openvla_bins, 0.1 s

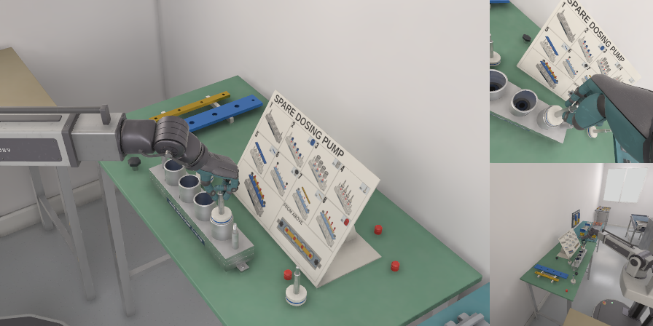R -59 71 1592, 1 81 58, 89 -27 37, 8, tips 15 37 124, 22 60 122, 4 59 124, -9 31 78, -18 32 70. Base. Camera 1220, -1 -78 -63

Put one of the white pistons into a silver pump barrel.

128 124 125 129 128 128 24 128 128 128 128 129 128 128 129 128 128 128 128 128 128 128 128 128 128
